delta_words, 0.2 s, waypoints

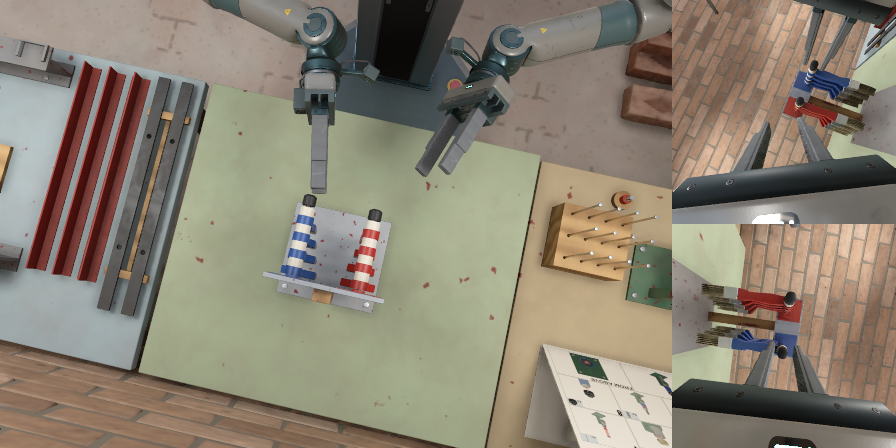R -35 921 166, -2 -1 -100, 0 -100 1, 34. L 156 912 195, -52 -18 -83, -48 87 11, 50. Base. Camera 1166, -1 99 11, 100 1 0

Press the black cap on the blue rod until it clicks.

R left 6 near 12 L right 0 B500500500
